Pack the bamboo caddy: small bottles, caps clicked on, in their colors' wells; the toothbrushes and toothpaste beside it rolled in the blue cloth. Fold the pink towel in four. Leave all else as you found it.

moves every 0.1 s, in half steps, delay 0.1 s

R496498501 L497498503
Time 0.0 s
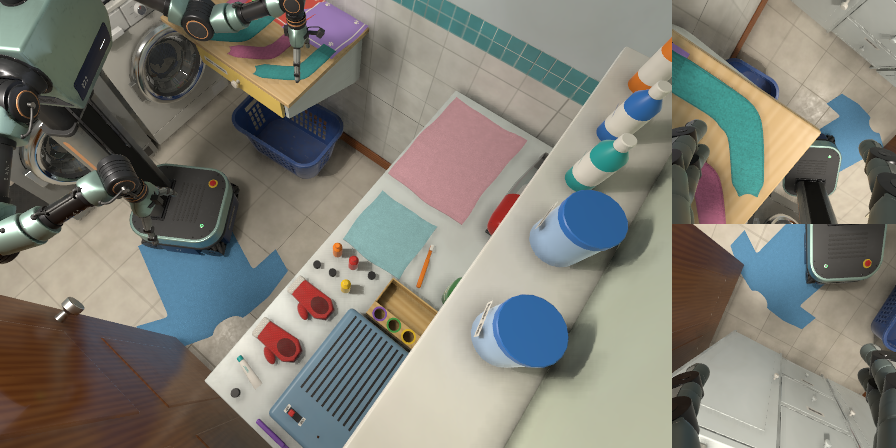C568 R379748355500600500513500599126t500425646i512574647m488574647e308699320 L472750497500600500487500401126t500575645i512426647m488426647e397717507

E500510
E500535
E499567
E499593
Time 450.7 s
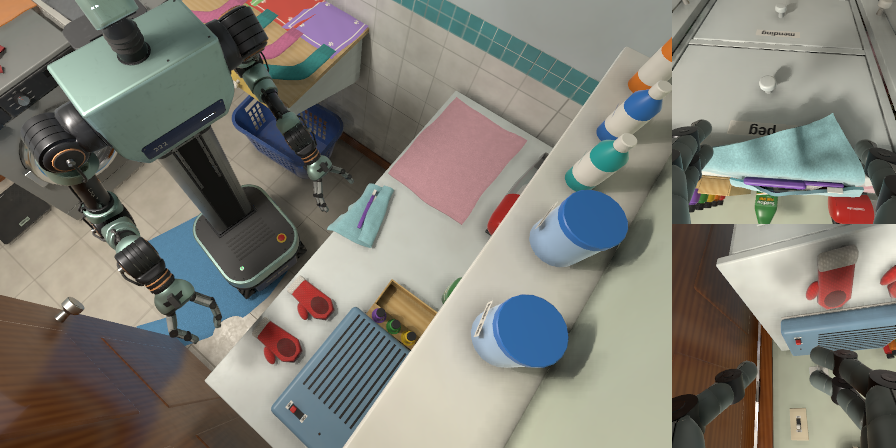C568 R420742278549564441577500564045t500468645i512531646m488530646e343752353 L503793395551571452565505576125t500572645i512430647m488429646e430737488

L553422477502492528500
L571428468506494531500
L583450460508494531500
L587470456507494529500
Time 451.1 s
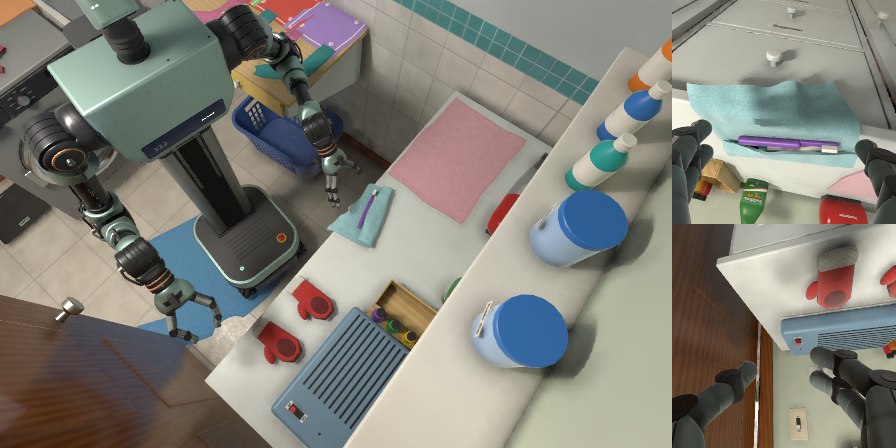C568 R420742278549564441577500564045t500468645i512531646m488530646e343752353 L513778390539581457558515580125t500572645i512430647m488429646e463735490

L580492455505494525500
L562512463505496519500
L533528476503498513500
L511534491
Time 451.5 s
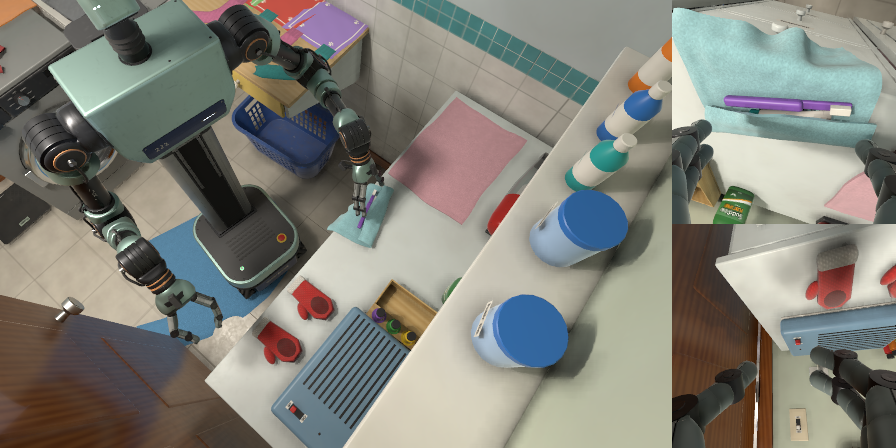C568 R421742278549564441577500564045t500468645i512531646m488530646e343752353 L530776381524589462551522583125t500572645i512430647m488429646e481738474

L501524498
hold
L499498502
hold
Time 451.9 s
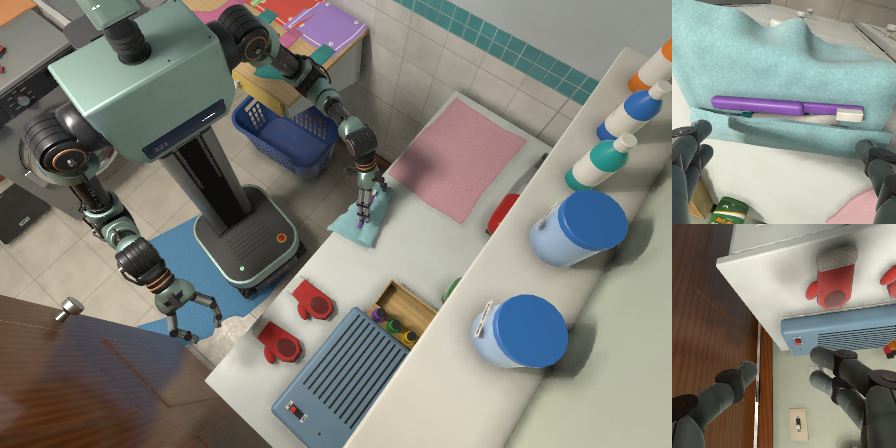C568 R420742278549564441577500564045t500468645i512531646m488530646e343752353 L532781380522590462550522583125t500572645i512430647m488429646e479740470

hold
L499502502
L499506502
L499508502
L497506500
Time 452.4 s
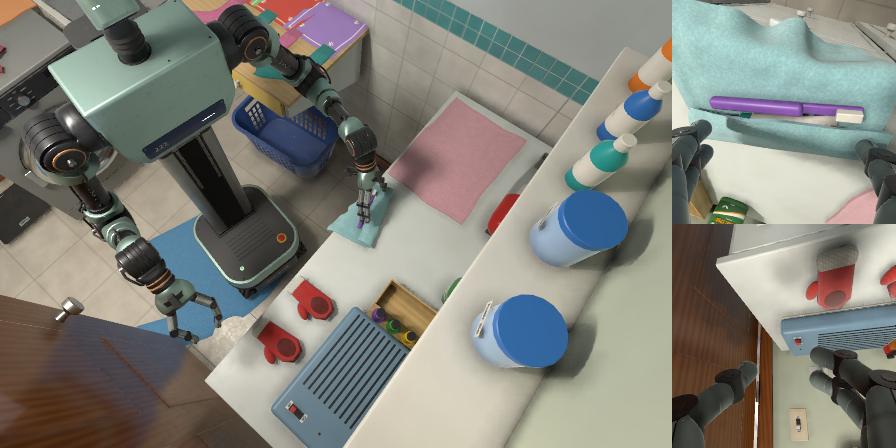C568 R420742278549564441577500564045t500468645i512531646m488530646e343752353 L532782380523590462550522583125t500572645i512430647m488429646e478741470

L497506500
L499508502
L499506502
L499506502
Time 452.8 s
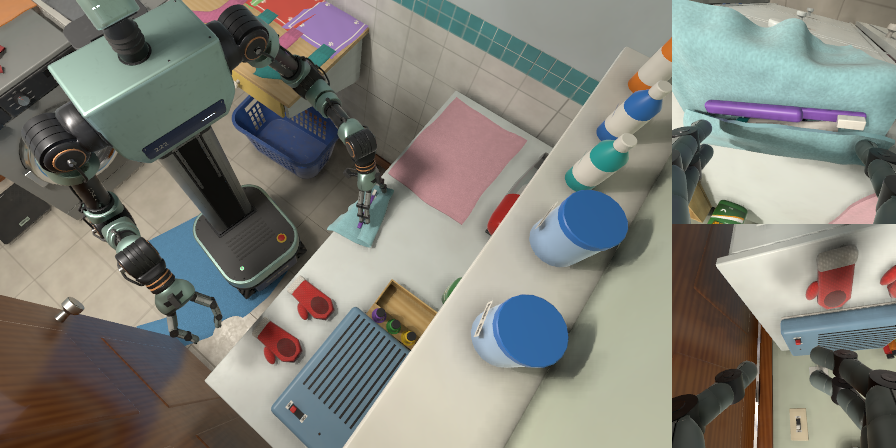C568 R420742278549564441577500564045t500468645i512531646m488530646e343752353 L532784380523590462550522583125t500572645i512430647m488429646e477741469

hold
L499498502
Lt500500501
hold
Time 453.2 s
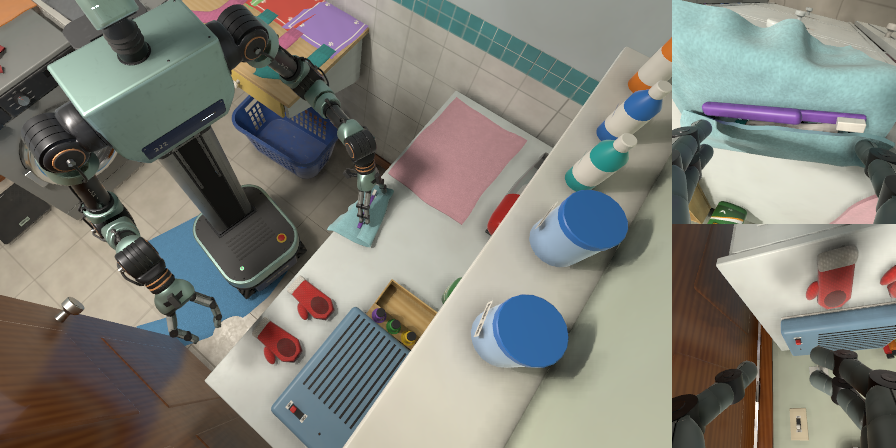C568 R420742278549564441577500564045t500468645i512531646m488530646e343752353 L532784380523590463550522584125t500571645i512430647m488429646e477742469

hold
hold
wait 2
L501500498
L507500495
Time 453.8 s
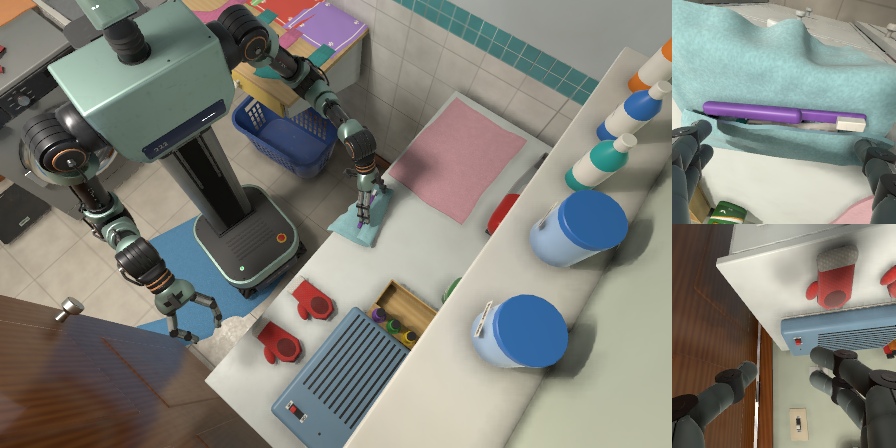C568 R420742278549564441577500564045t500468645i512531646m488530646e343752353 L532784380523590463550522584124t500571646i512430647m488429646e477741469

L511500493t500501499
L512500492
L512500492
L512500492
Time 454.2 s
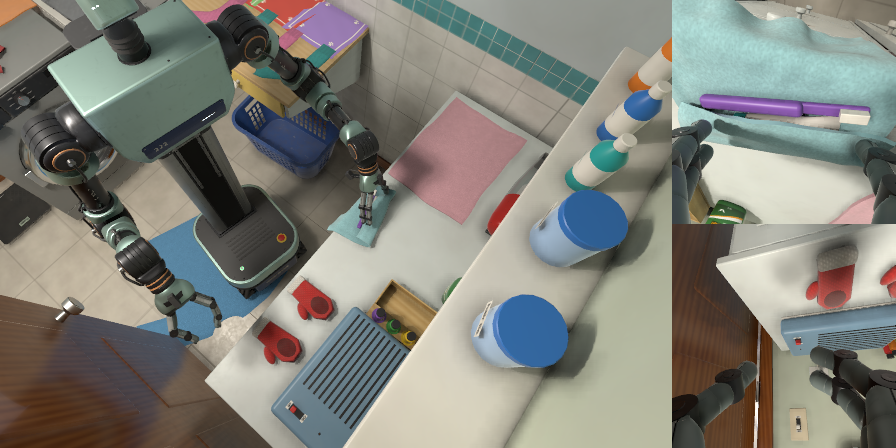C568 R420742278549564441577500564045t500468645i512531646m488530646e343752353 L534784379523590463550522584125t500572645i512430647m488429646e478742467

L511500493t500499500
L511500493
L512500495t500499501
L512500492t500499501
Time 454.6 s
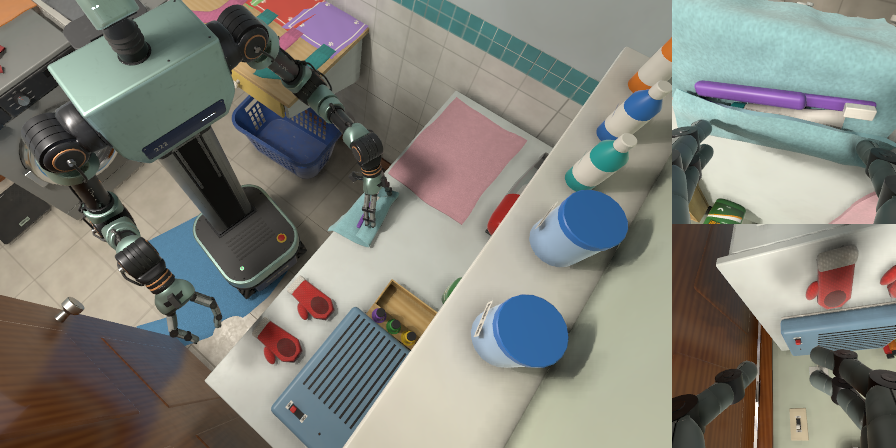C568 R420742278549564441577500564045t500468645i512531646m488530646e343752353 L537784377523590463550522584126t500572645i512430647m488429646e479742464

L512500492t500499501
L511500493
L511500493
L512500492
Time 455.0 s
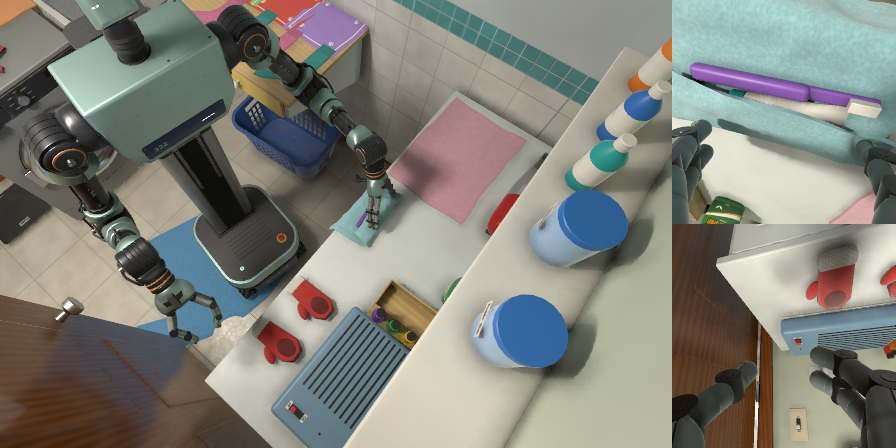C568 R420742278549564441577500564045t500468645i512531646m488530646e343752353 L539784375523590463550522584125t500572645i512430647m488429646e480743461

L509500495t500498500
hold
hold
hold
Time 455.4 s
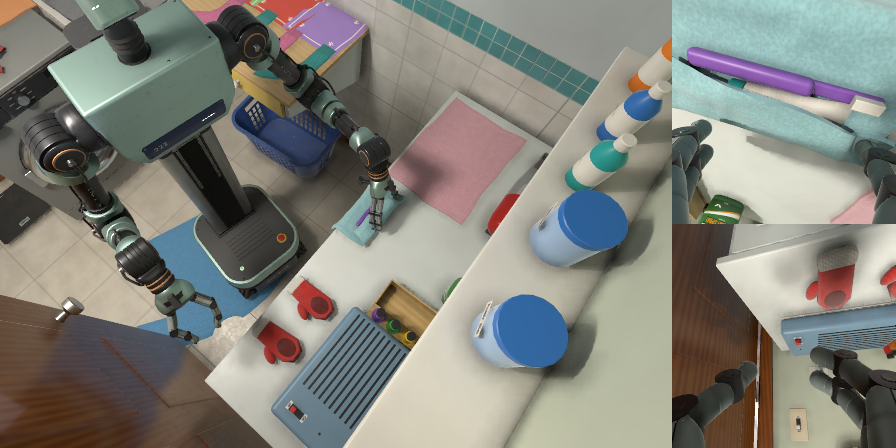C568 R420742278549564441577500564045t500468645i512531646m488530646e343752353 L541784374523590463550522584124t500571645i512430647m488429646e481743459

Lt500499501
hold
L497488500
L496466502
L489454507498502496500
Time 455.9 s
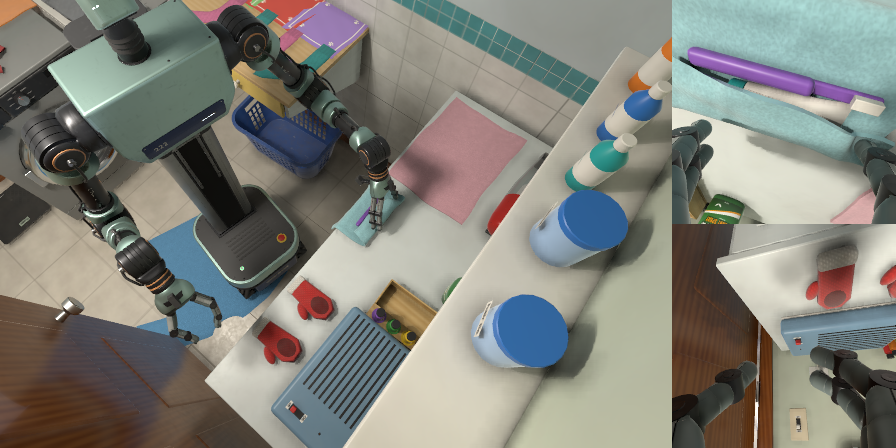C568 R420742278549564441577500564045t500468645i512531646m488530646e343752353 L541783374523590463550522584124t500571646i512430647m488429646e481742459

L477458518498504490500t500501499
L453470531499504486500
L430476546498506480500
L415484554497506479500t500501500
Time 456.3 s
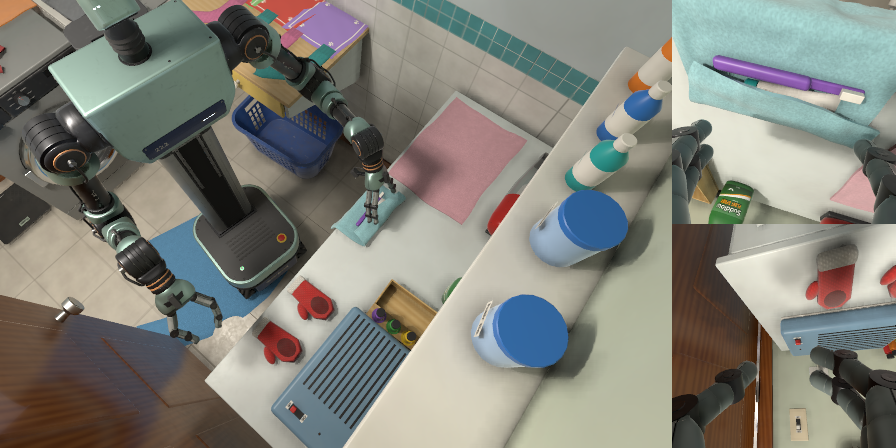C568 R421742278549564441577500564045t500468645i512531646m488530646e343752353 L536775378528588461553519582124t500571646i512430647m488429646e481740468

L415496551495506481500
L420512548495506481500
L425532546495506481500
L431548541495506481500
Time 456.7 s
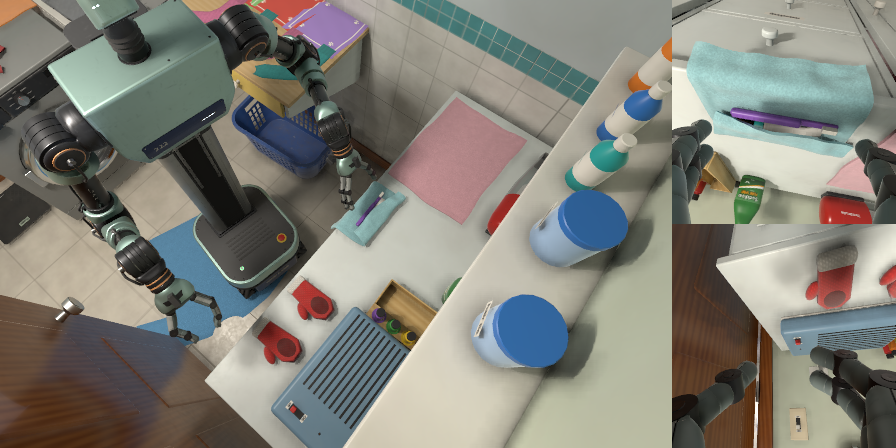C568 R420742278549564441577500564045t500468645i512531646m488530646e343752353 L519775389539582458559513579125t500572645i512430647m488429646e470734488

L439556535497506479500
L450564528497506479500
L466570519495506481500
L478574510493506484500
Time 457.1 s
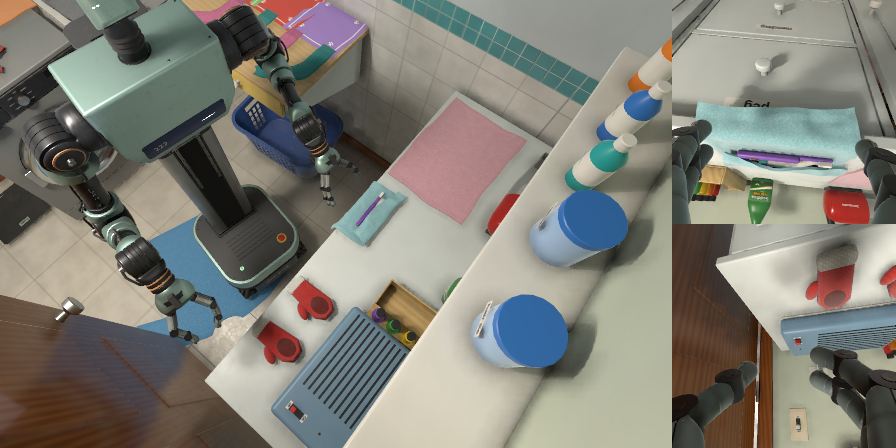C568 R420742278549564441577500564045t500468645i512531646m488530646e343752353 L507786396549574454564506576125t500572645i512430647m488429646e442735494

L484574507493506486500
L489564504495504488500
L493548502496502489500
L496532502498502493500
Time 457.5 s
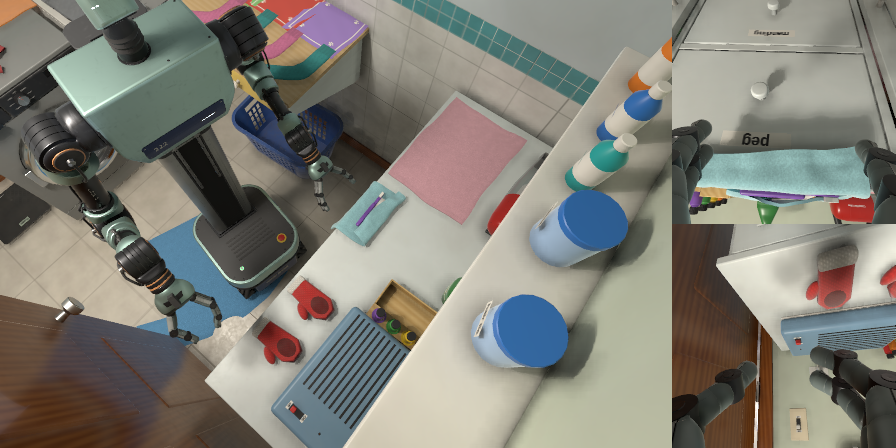C568 R420742278549564441577500564045t500468645i512531646m488530646e343752353 L503802398555566449568501574125t500572645i512430647m488429646e428736489

hold
L500502500
hold
hold
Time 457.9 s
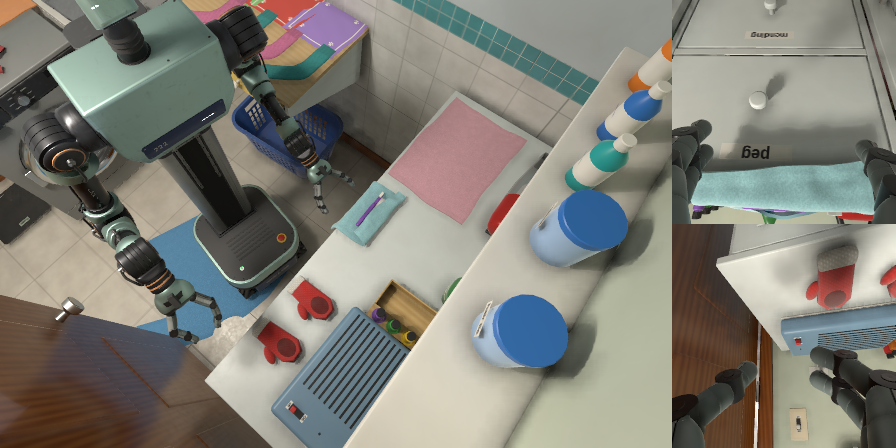C568 R420742278549564441577500564045t500468645i512531646m488530646e343752353 L503806398556564447568500573125t500572645i512430647m488429646e426737487

L499498502
hold
L505504497493500499500
L512508489487498497500
L522512480483498496500
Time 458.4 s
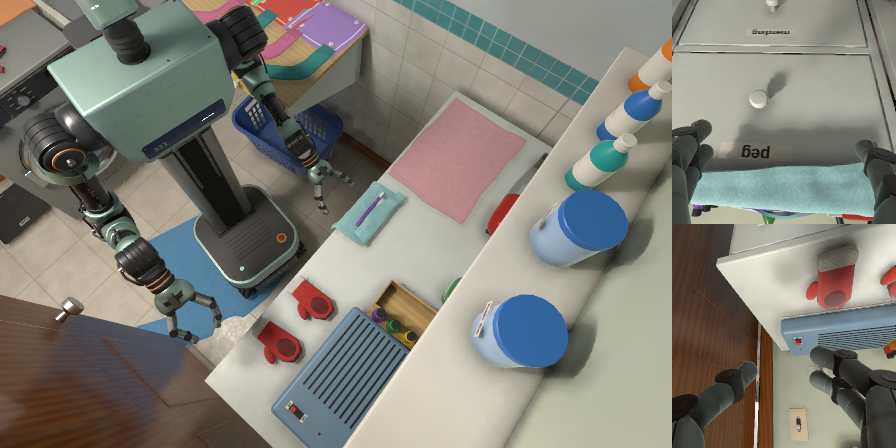C568 R420742278549564441577500564045t500468645i512531646m488530646e343752353 L503807397557562446568502573125t500572645i512430647m488429646e427737487

L534512469480498493500
L548510459484498491500
L553506456488500493500
L542502465494500495500
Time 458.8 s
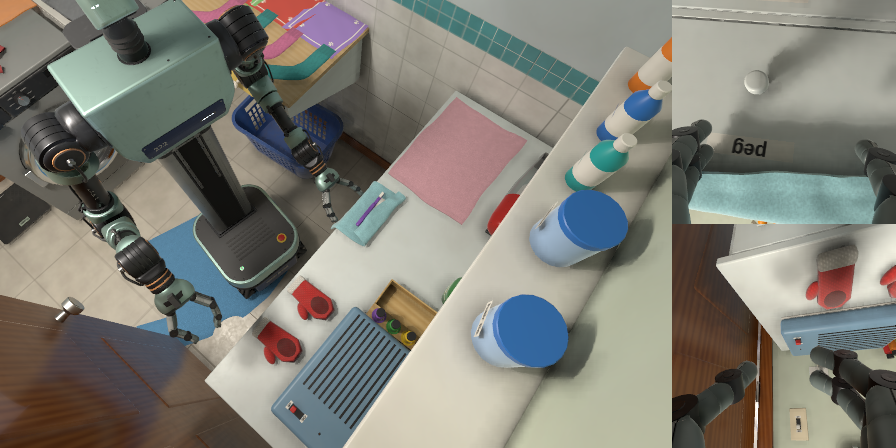C568 R420742278549564441577500564045t500468645i512531646m488530646e343752353 L512809389560552439567508573125t500572645i512430647m488429646e431742481

L529498478
L513498490
hold
hold
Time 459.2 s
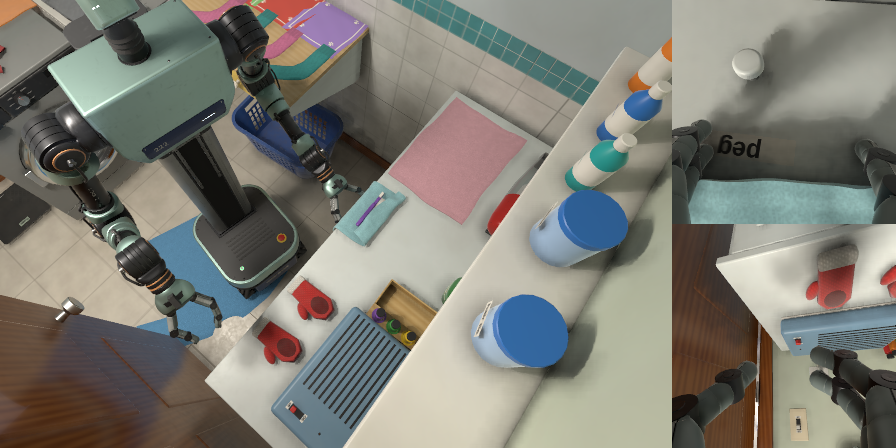C568 R420742278549564441577500564045t500468645i512531646m488530646e343752353 L518809385561550438567508573125t500572645i512430647m488429646e436745476

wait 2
L499496502
L497494500
L496492502
L496490502
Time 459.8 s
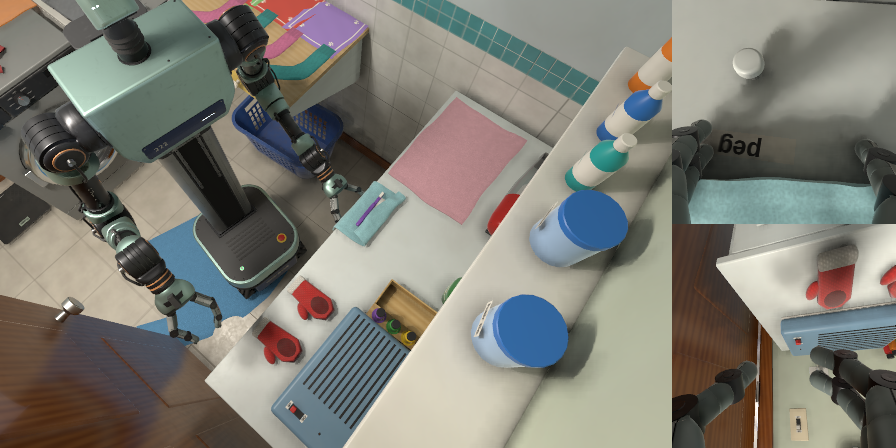C568 R420742278549564441577500564045t500468645i512531646m488530646e343752353 L517809385561550438567508573125t500572645i512430647m488429646e436745476

L495488503498498499500
L493490505498496499500
L492492506500496500500
L492490506500496500500
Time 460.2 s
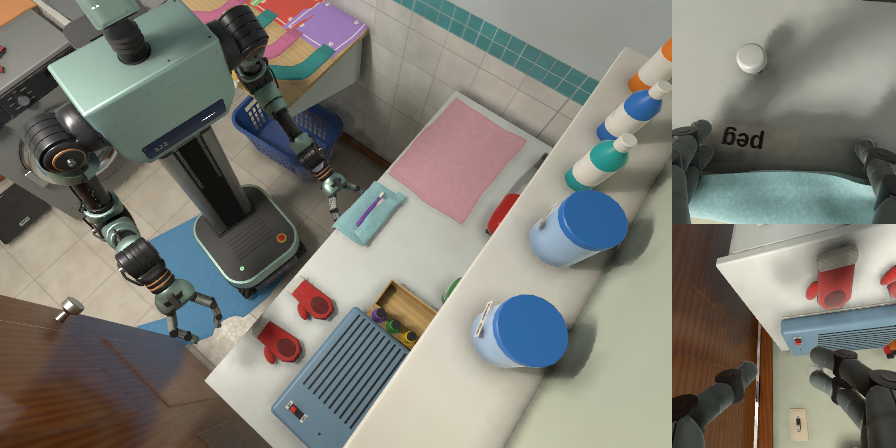C568 R420742278549564441577500564045t500468645i512531646m488530646e343752353 L516807385562549439566508574125t500572645i512430647m488429646e435745477

L492490506500496500500
L492492506500496500500
L492492506500496500500
L492490506500496500500
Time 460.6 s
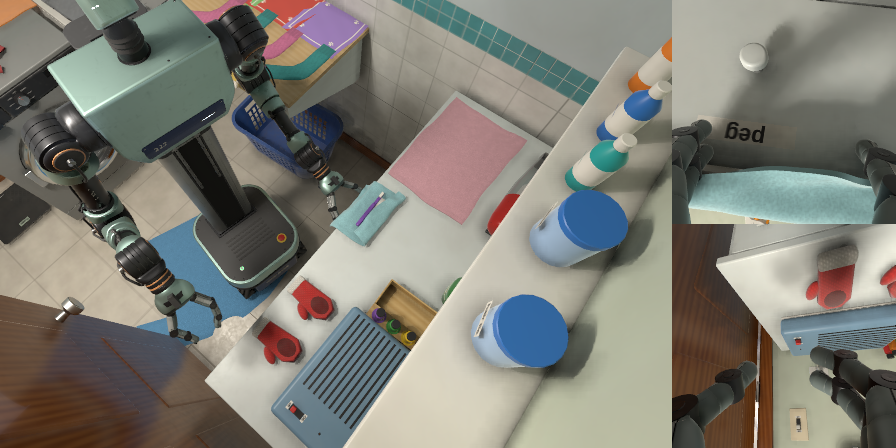C568 R420742278549564441577500564045t500468645i512531646m488530646e343752353 L515805386564549441564508576125t500572645i512430647m488429646e432744478

L493488505
L493488505500496500500
L495488503
L495488503500498500500
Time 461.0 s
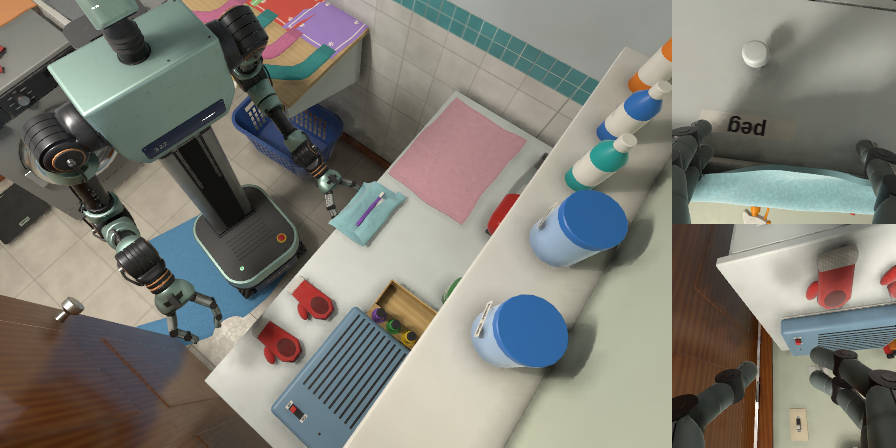C568 R420742278549564441577500564045t500468645i512531646m488530646e343752353 L514803387565550443562508578125t500572645i512430647m488429646e430743478

L496488505500498500500
L496488505500496500500
L497488503
L497486500500498500500
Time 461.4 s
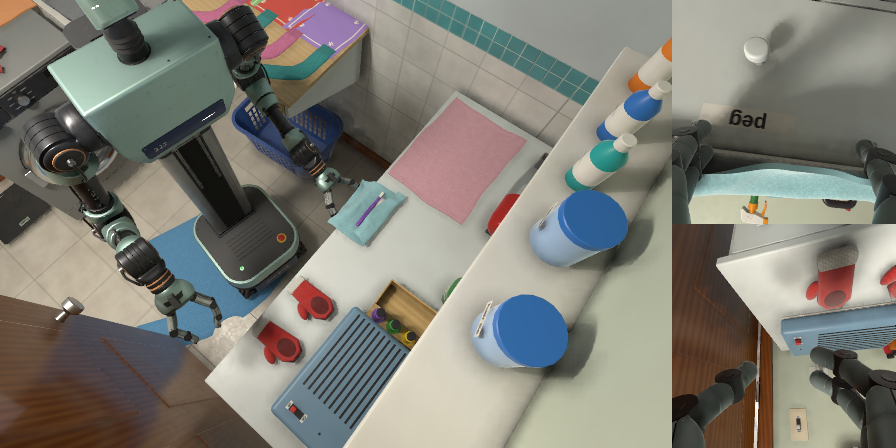C568 R420742278549564441577500564045t500468645i512531646m488530646e343752353 L513801388566550444560508579125t500572645i512430647m488429646e428742479

L497486500
L499488502
L499488502
L500488500
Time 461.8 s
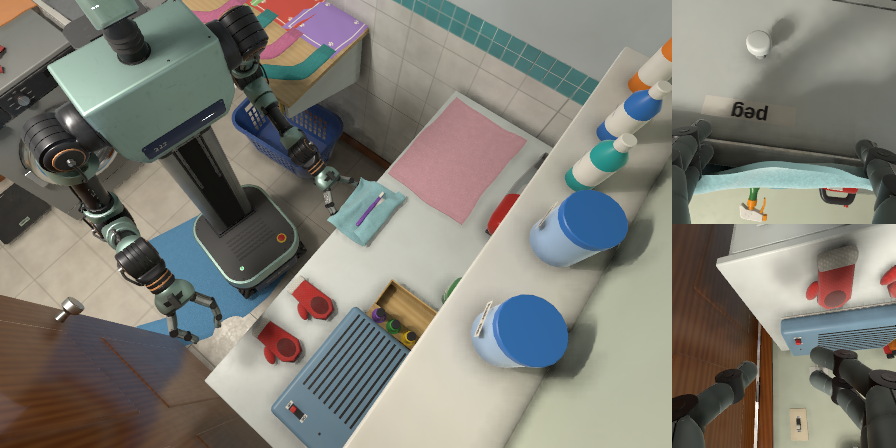C568 R420742278549564441577500564045t500468645i512531646m488530646e343752353 L513798388567550445560508580125t500572645i512430647m488429646e428742479

L500488500
L500486500
L499486502
L500488500
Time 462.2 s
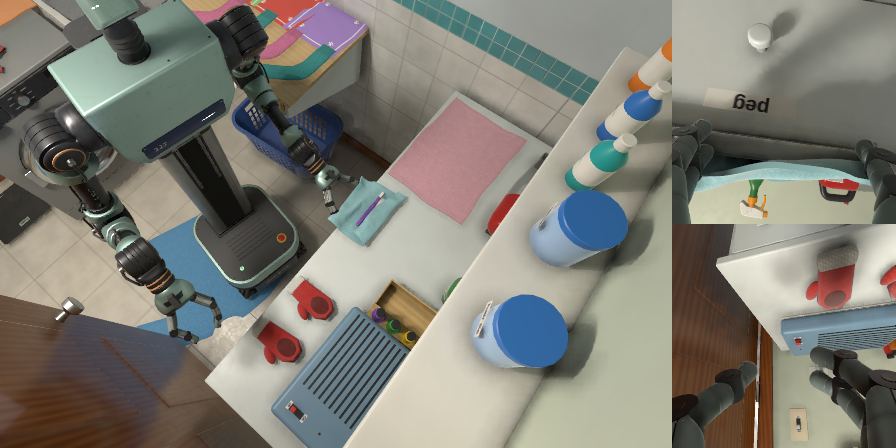C568 R420742278549564441577500564045t500468645i512531646m488530646e343752353 L513796388567550445560508580125t500572645i512430647m488429646e428742480

L500488500
L503486500
L504488498
L505490497500502500500
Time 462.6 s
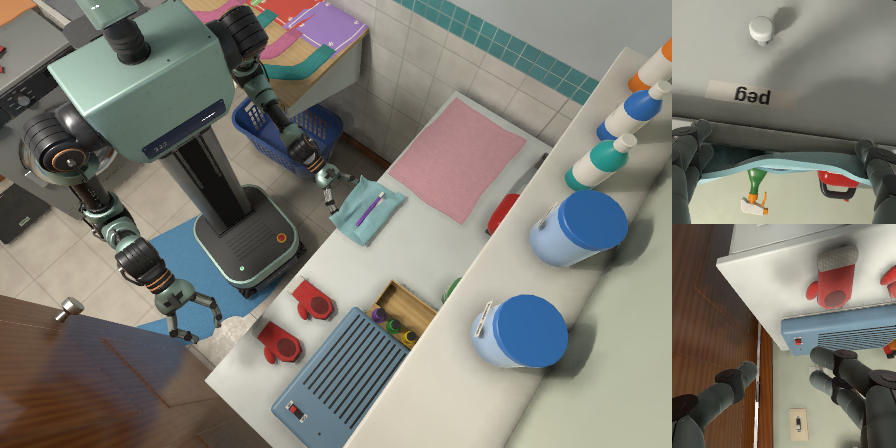C568 R420742278549564441577500564045t500468645i512531646m488530646e343752353 L513794388567550445560508580125t500572645i512430647m488429646e428741481

L505490497
L504488495500502500500
L503488497
L503488500500502500500
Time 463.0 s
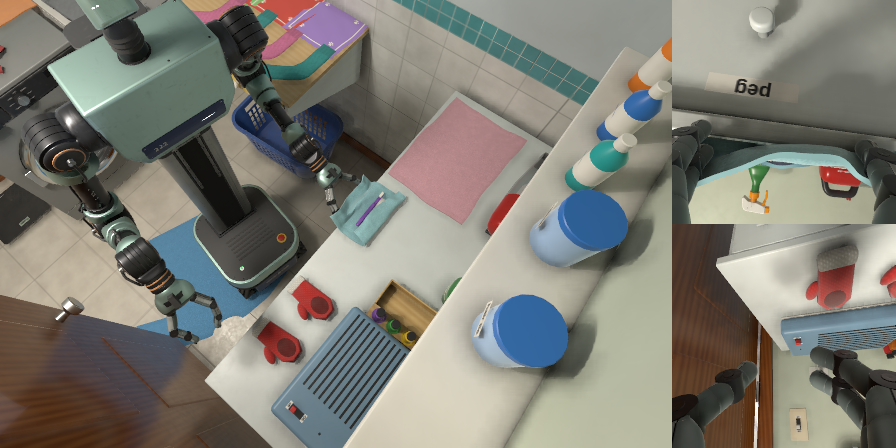C568 R420742278549564441577500564045t500468645i512531646m488530646e343752353 L514792387566550444561508579125t500572645i512430647m488429646e430741481

L504488498
L504488498500502500500
L504488495
L505490497
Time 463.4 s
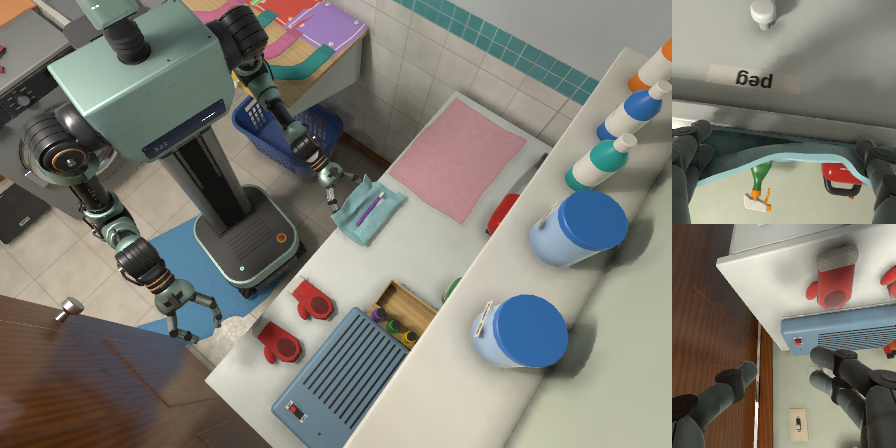C568 R420742278549564441577500564045t500468645i512531646m488530646e343752353 L515789386565550443562508578125t500572645i512430647m488429646e432741482

L507492495
L507494495
L508496494
L508498494
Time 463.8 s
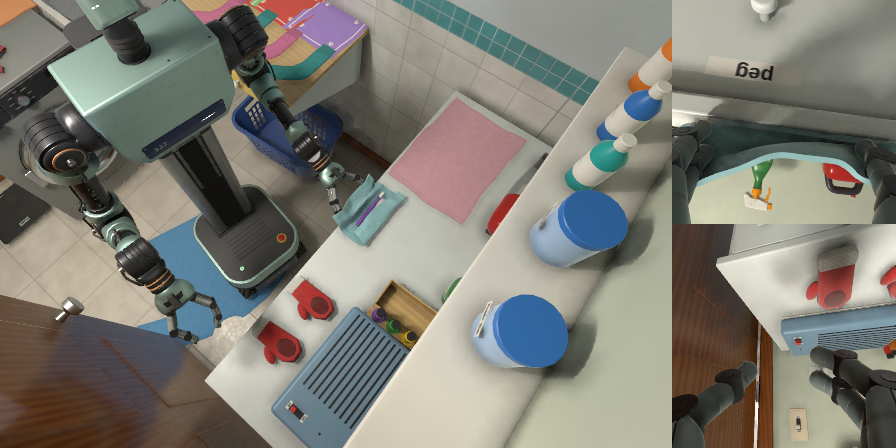C568 R420742278549564441577500564045t500468645i512531646m488530646e343752353 L516788385565550443562508578125t500572645i512430647m488429646e433742482

L508498494
L508498494
L508498494
L507498495
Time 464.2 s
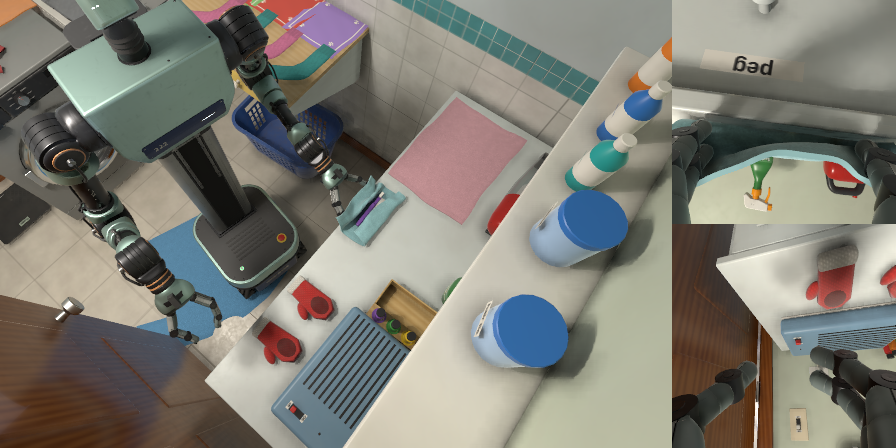C568 R420742278549564441577500564045t500468645i512531646m488530646e343752353 L518788383565550443562508578125t500572645i512430647m488429646e435743480

hold
hold
L500500500
hold
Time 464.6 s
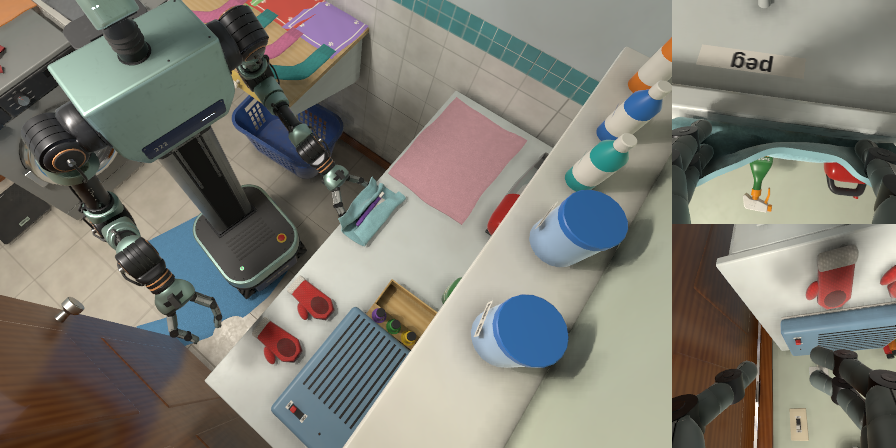C568 R420742278549564441577500564045t500468645i512531646m488530646e343752353 L520788382565550443562508578125t500572645i512430647m488429646e436743479

hold
hold
L500496500
L504496498
L507494495
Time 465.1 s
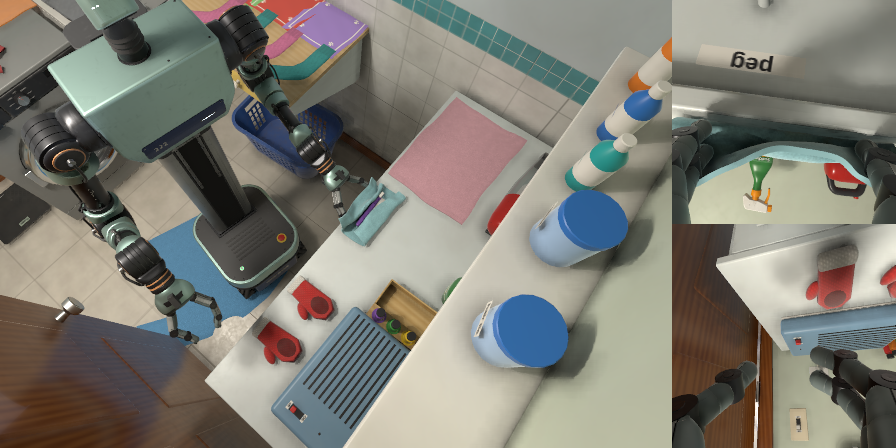C568 R420742278549564441577500564045t500468645i512531646m488530646e343752353 L520788382565550443562508578125t500572645i512430647m488429646e436744479

L508492494502502501500
L507486495503502503500
L507482495
L507480495503500503500
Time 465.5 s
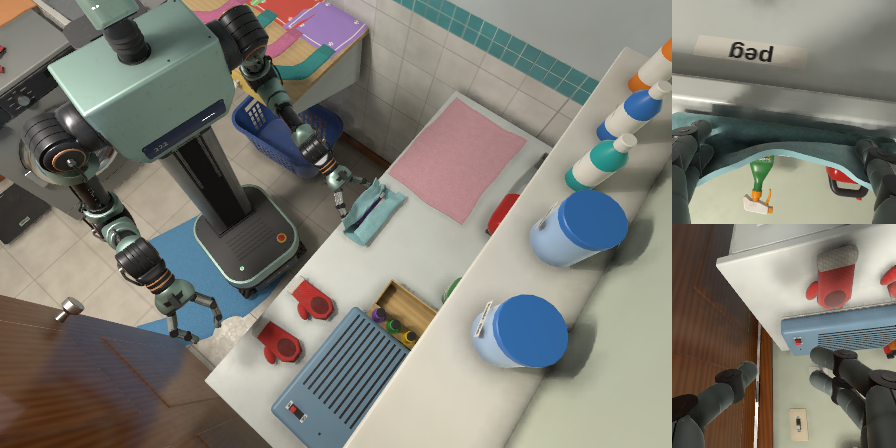C568 R420742278549564441577500564045t500468645i512531646m488530646e343752353 L522786381564552443562508578125t500572645i512430647m488429646e439744479

L508480494
L509480492502500504500
L511484491503500505500
L513486490505500504500
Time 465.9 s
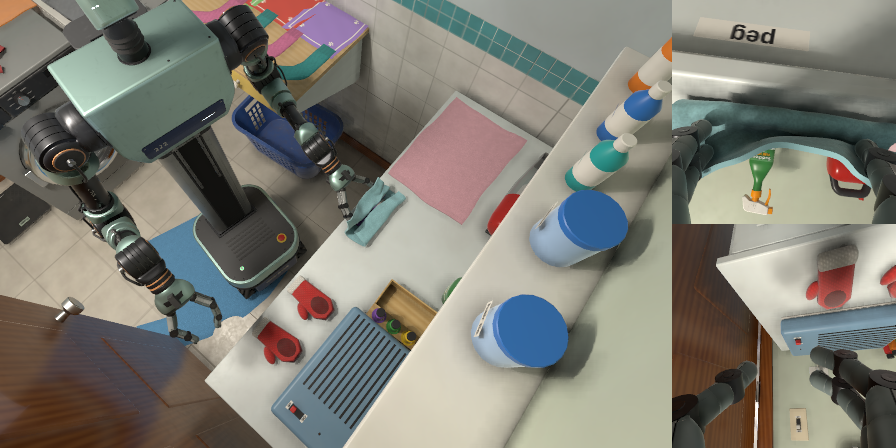C568 R420742278549564441577500564045t500468645i512531646m488530646e343752353 L524782379563554444562508578125t500572645i512430647m488429646e442745478

L515492489505500504500
L515494489505502507500
L515494489505502507500
L516494487505500507500
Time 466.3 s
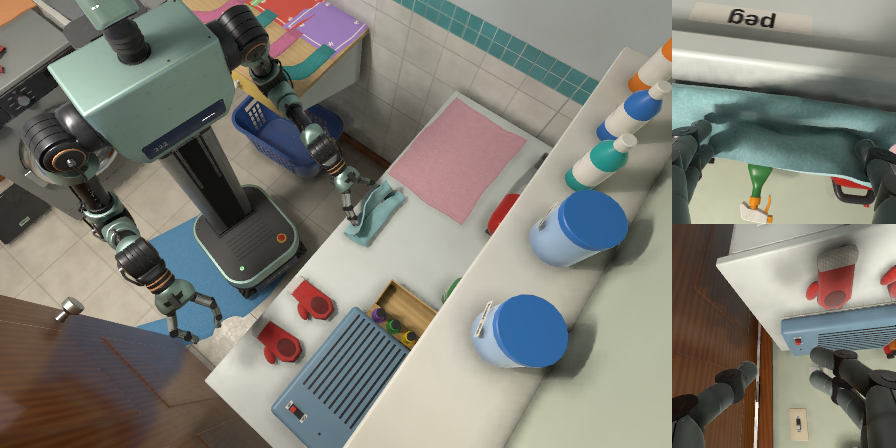C568 R420742278549564441577500564045t500468645i512531646m488530646e343752353 L527781376560559446563508578125t500572645i512430647m488429646e447746475

L516498487506500505500
L514498486506500505500
L515496489505500507500
L516496487505500507500
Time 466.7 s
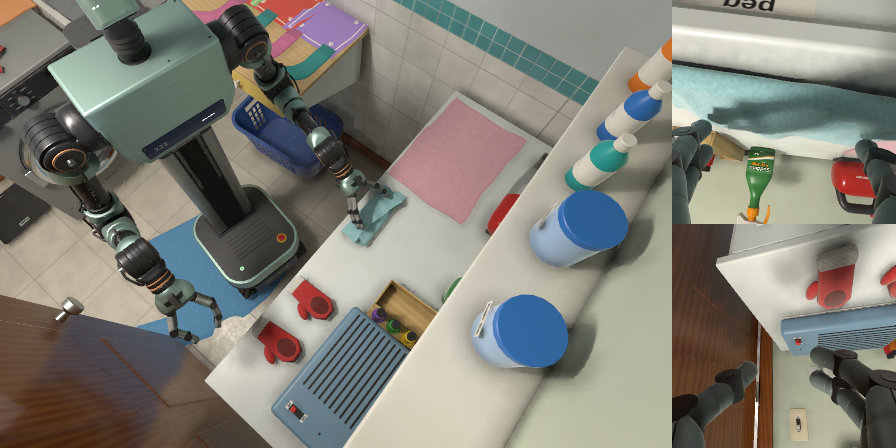C568 R420742278549564441577500564045t500468645i512531646m488530646e343752353 L530781373558564448562507578125t500572645i512430647m488429646e452748470

L515498489506502505500
L513498488503502505500
L516496487503500505500
L515498489505500507500
